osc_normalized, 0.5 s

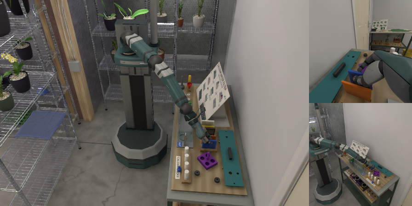R 666 579 102, 2 69 -72, 100 -2 1, 7, tips 15 31 124, 16 63 125, 7 44 74. Base. Camera 1716 389 1236, -77 -10 -63, -11 99 -3

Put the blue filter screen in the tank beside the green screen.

[0.000, 0.000, 0.000, 0.000, 0.000, 0.000, 1.00, 0.000, 0.045, 0.000, 0.006, -0.058, 0.001, 0.000, 0.000, 0.000, 0.000, 0.000, 0.000]
